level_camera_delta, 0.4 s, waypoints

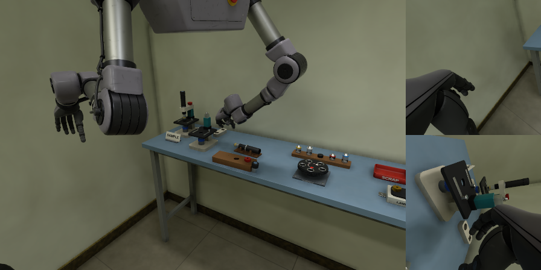R 114 443 1221, 40 77 49, -78 0 62, 52, tips 15 14 124, 24 81 125, 5 80 125, -11 40 66, -27 38 60. L -459 305 813, 1 100 1, 60 1 -80, 96, tips 15 12 123, 26 -105 124, 5 -106 125, -16 -106 122, -40 -102 103. Base. Camera 561, -2 37 93, 100 4 0

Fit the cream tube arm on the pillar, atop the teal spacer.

R510523496504485497501t500500500i500500500m500500500r500500499l500500499 L500500500 B500500500
